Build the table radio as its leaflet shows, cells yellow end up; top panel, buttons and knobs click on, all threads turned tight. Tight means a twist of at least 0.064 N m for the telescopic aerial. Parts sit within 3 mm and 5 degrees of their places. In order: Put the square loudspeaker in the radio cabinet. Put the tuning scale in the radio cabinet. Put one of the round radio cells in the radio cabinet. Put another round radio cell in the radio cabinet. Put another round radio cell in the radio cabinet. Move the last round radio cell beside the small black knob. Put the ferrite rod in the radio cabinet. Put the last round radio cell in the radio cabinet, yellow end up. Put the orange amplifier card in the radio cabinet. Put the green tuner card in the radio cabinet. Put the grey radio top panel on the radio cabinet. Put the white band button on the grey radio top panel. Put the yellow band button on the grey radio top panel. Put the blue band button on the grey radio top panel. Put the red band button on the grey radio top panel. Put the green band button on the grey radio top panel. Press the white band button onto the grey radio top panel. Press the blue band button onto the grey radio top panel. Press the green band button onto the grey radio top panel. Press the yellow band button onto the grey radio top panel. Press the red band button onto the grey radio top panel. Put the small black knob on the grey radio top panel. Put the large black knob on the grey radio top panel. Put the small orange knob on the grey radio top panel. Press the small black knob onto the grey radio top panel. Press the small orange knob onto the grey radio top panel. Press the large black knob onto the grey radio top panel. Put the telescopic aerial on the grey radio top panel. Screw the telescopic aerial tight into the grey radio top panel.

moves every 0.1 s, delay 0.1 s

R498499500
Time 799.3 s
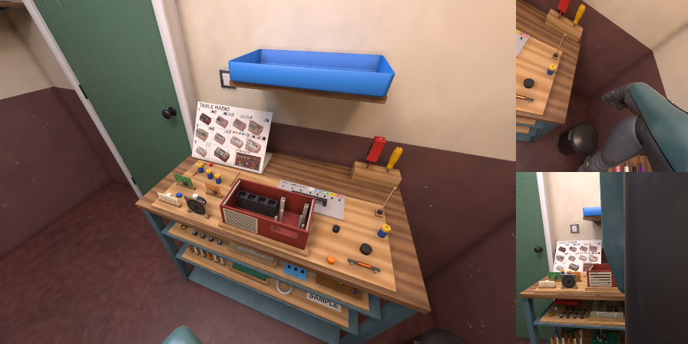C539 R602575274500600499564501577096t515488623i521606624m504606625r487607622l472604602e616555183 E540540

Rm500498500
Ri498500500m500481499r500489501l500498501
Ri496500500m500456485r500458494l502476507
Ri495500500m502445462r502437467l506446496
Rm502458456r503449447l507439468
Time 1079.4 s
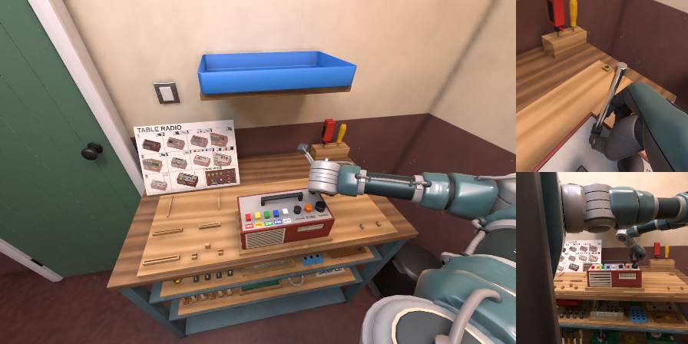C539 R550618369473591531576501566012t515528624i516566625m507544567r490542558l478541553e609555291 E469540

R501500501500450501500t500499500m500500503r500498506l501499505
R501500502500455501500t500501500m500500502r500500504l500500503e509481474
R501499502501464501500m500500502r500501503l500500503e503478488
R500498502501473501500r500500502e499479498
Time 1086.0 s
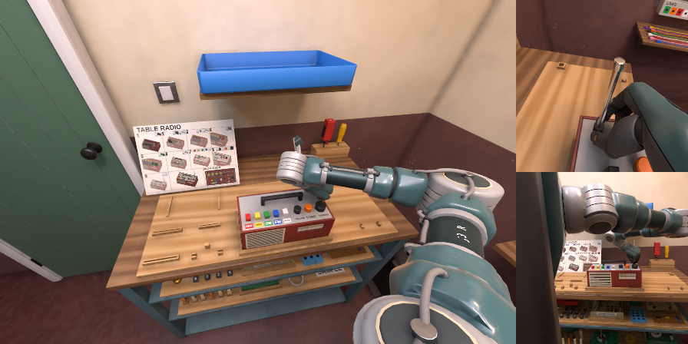C540 R549618369502590545600501493002t516534624i516559625m507545563r490543556l478542551e593567311 E469540

R503498499498485499500t499499500i500501500
R503499499499474499500t500499500i500502500
R504500499500462500500t500499499i500502499
R504499500500453500500t500499499i500503499
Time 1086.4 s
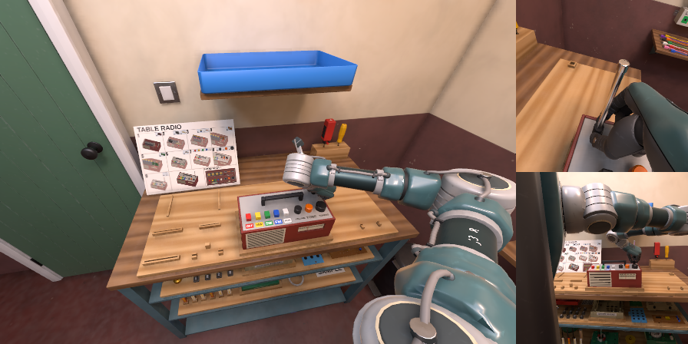C539 R550618369492591541598500519007t515531624i516561625m507545563r490542556l478542551e601561304 E469540

R504499500500447500500t499496500i499505500m500498503r500500503l500499503
R503498500500446500500m500499504r500499503e526466450
R502499501500449500500t500497500m499499507r500499507l501498506
R501499502500452501500t500499500m499500506
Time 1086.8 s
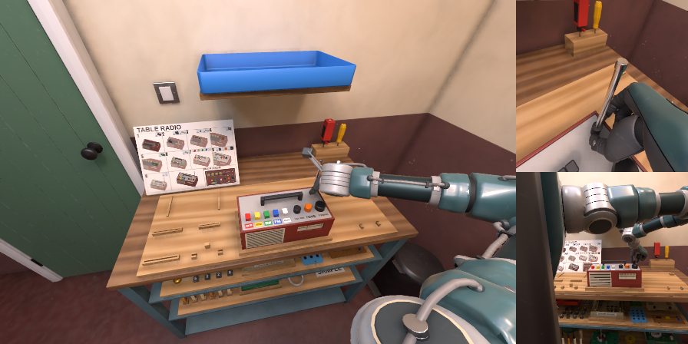C539 R550619369467591525561501579012t515528624i515566625m507544566r490541559l478541553e612548285 E469540

R501499502500461501500m500500503l500500503
R501497502501471501500m500500502r500500502l500500502
R500498501501478500500m500500502r500500502l500500502
R499499501501481500500r500500502
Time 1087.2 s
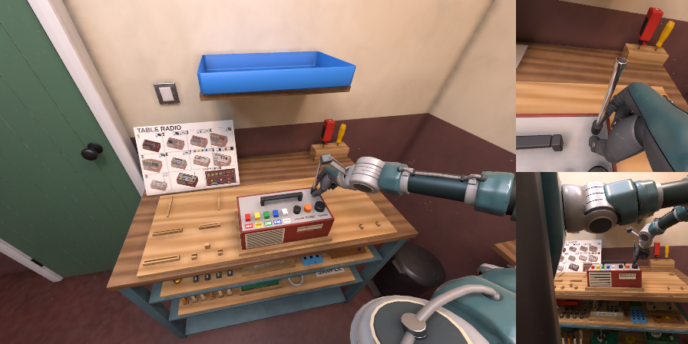C539 R550619369458591504515502599013t515527624i515566625m506543571r490541564l478540558e612543282 E469540

R499499501501481500500m500500502e496493506
R500500501501481500500m500500502l501499501
R500500501500480500500
R498499500500478500500
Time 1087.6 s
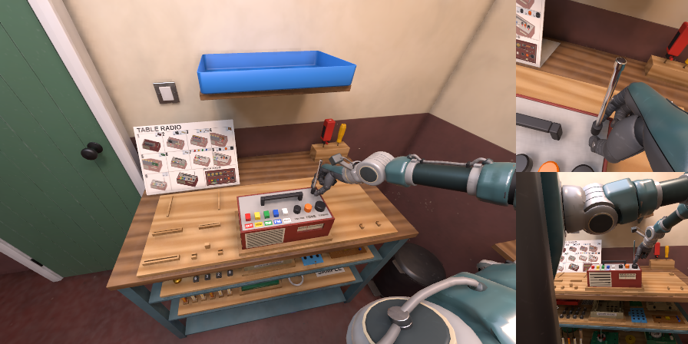C539 R550619370458591493488502599013t515527624i515566625m506543573r490541566l479539560e612542283 E469540

R497499500500477501500
R497499500500477501500
R497499500500470500500
R496498501501459500500
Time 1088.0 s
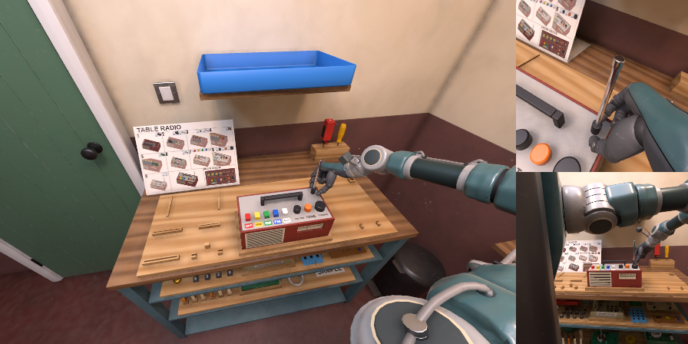C539 R550618370462590480457502590013t515527624i515566625m506543574r490541566l479539560e610550288 E469540

R496499502501450500500
R495499502501447500500
R495499500500450500500
R496499499500455500500
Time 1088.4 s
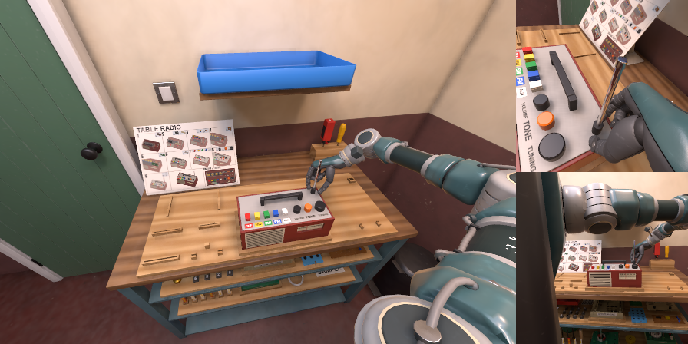C539 R549618370482590461409500542013t515527624i515566625m506543574r490541566l479539560e598562306 E469540

R498499498500466500500
R499499497500479499500
R501500497500490499500
hold
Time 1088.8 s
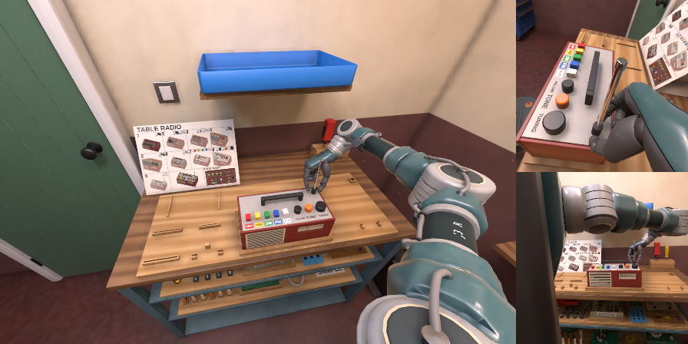C540 R549618370499590457400500501013t515527624i515566625m506543574r490541566l479539560e589566315 E469540

R500500498
hold
hold
R498500498500500499500t500504500i500495500
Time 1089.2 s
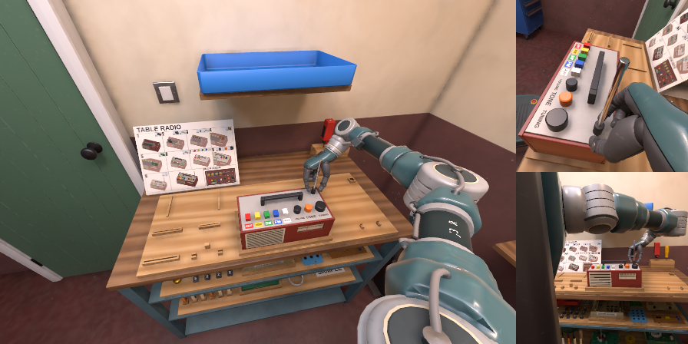C539 R549618370500590457400500500013t515527624i515566625m506543574r490541566l479539560e589566315 E469540

R496500498
R496500498500501499500t500504500i500495500
R498499498500502499500t500504500i501495500
R500499498500503500500t500499500i501495500
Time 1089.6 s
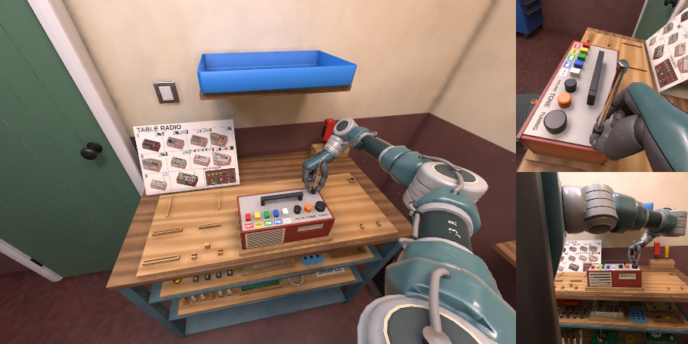C539 R548618370501590456400501501006t515531624i515561626m506543574r490541566l479539560e589566315 E469540

R500499498500506500500i501495500
R501499498500514500500t501505499i501495498
R502499498500524500500t502517495i502485494m500500498r500500498l500501498
R504499497500537501500t503527491i504477489m500500497r500500497l501500497
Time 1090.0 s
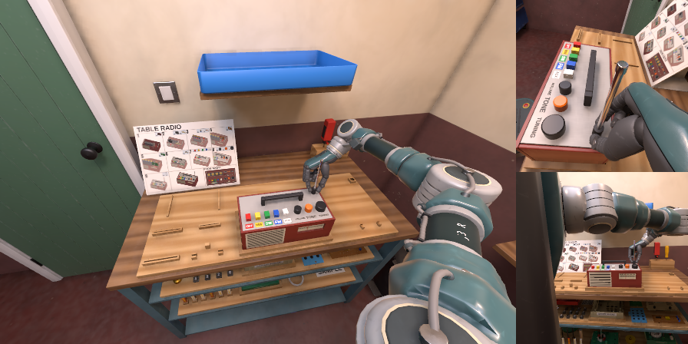C540 R549618370493590457402502520004t515531624i516557625m506543573r490541565l479539559e595564310 E469540

R504499497500548501500t504528489i505474487m500500497l501500497
R504499496500554501500m500500497r500500497l501500497
R503499495500553500500m500500497r500500497
R502499495500544500500m500500497l500500498e518475465
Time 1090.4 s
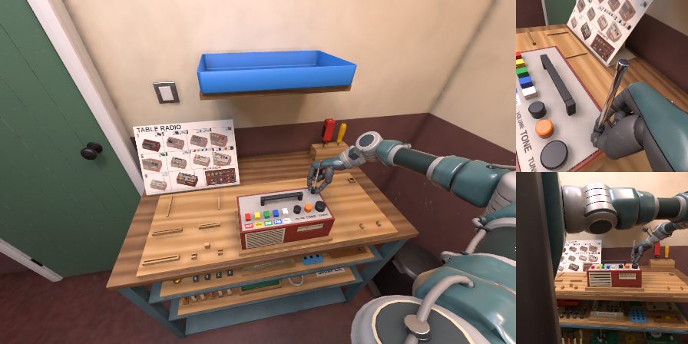C539 R548618370466590472438502579002t514534624i516558625m507543569r490540561l479539556e608552292 E469540

R502500495500534500500m500500497r500500497l500500498
R502500496500528501500
R502500496500527500500t506524490m500500497r500501497l500501498
R501499496501523500500
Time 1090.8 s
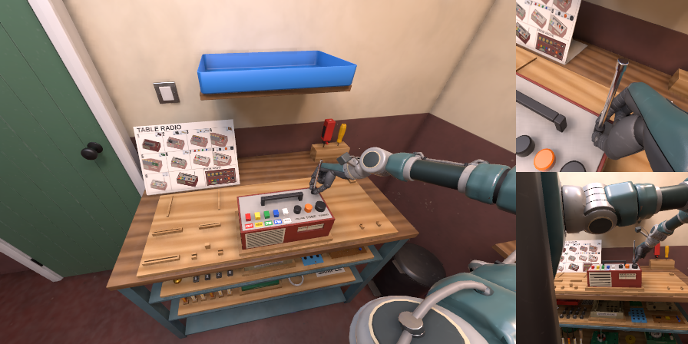C539 R549619370457589489478502598002t514534623i516558625m507544566r490541559l479540553e612543284 E469540

R500499496501519500500m500500497l500501498
R500499496500517500500m500501498r500501498e497485500
R500499496499516500500e500497498
R500499496500516500500e503508496
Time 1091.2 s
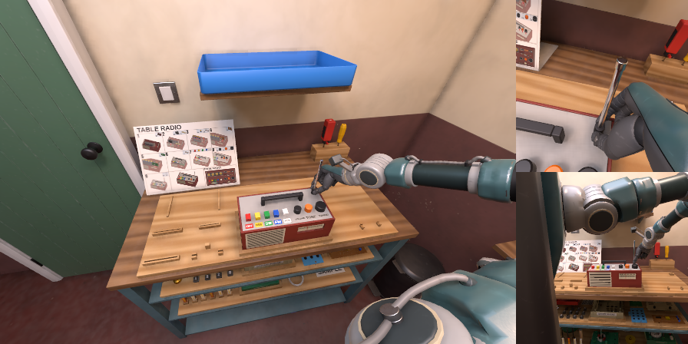C539 R549619369455589500504502600002t513534623i516558625m507544563r490542556l478541551e611537283 E469540

R500499496500517499500m500501499r499502499l500501499e505514495
R500500496500521499500e504516498
R499500495500529499500e502517503
R499500495500536500500e499518510
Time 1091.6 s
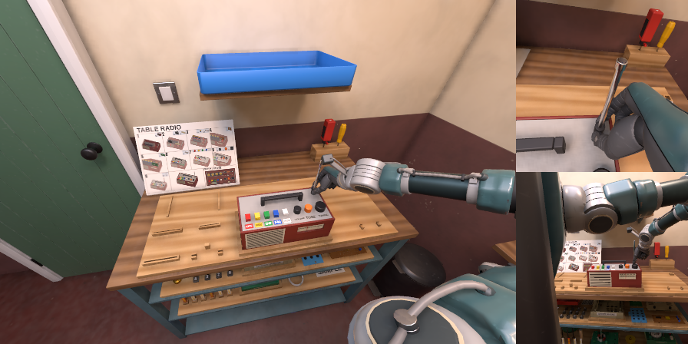C539 R549619369458590514534501594002t514535623i516559625m507545563r490543555l478542551e612543282 E469540

R498499495500542500500e494522521
R498499495500548500500
R497499495499553500500
R496499495499555500500
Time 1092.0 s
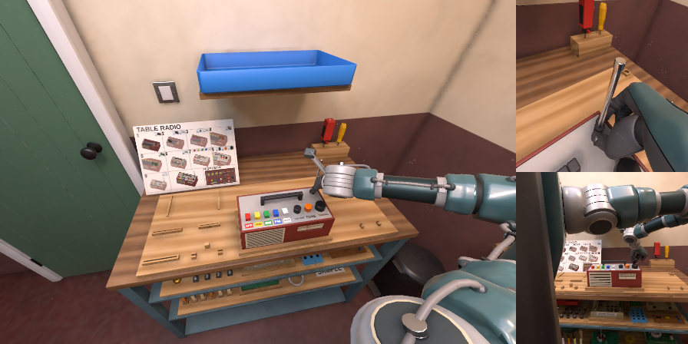C539 R549618369474589537584502554003t514534623i516558625m507545563r490543555l478542551e607554294 E469540

R496499495499551500500
R496499496500544499500e465528540
R497498496500531499500e474515527
R498498496499515499500e488507512
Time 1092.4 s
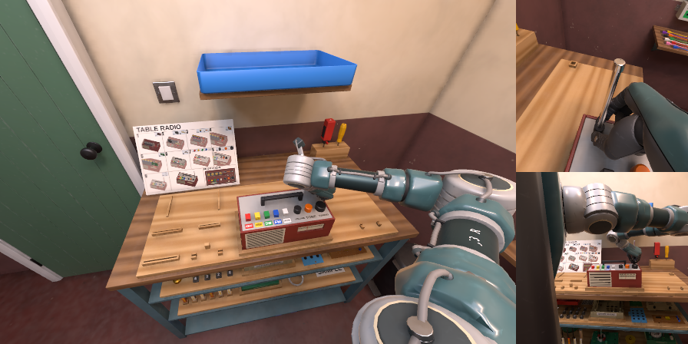C540 R549619369500589545600502497003t514534623i516558625m507545563r490543555l478542551e595566310 E469540

Re497502503
hold
R498498497500500500500
hold
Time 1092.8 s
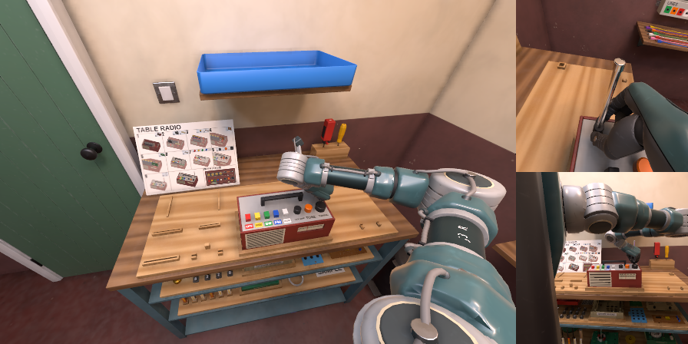C540 R549619369502589545600502493003t515534624i516558625m507545563r490543555l478542551e593566311 E469540

R499498497499499499500t502513496i503485495
R501498498497498499500t500499500i500499500
R502498498497491498500i500501500
R502499499498480499500t500499500i499502500
